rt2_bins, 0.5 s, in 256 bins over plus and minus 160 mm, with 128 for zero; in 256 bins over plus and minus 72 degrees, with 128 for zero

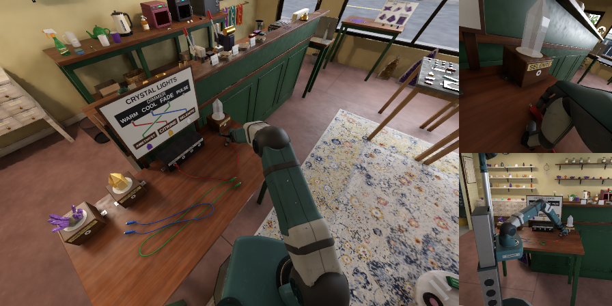R 683 388 820, -1 41 -91, 100 2 0, 19, tips 17 23 107, 17 70 107, 6 44 74. Base. Camera 13 192 1577, 60 16 -78, 25 -97 0

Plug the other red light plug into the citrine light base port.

0 121 134 127 128 128 130 204 128 128 128 128 128 128 128 128 128 128 128 128
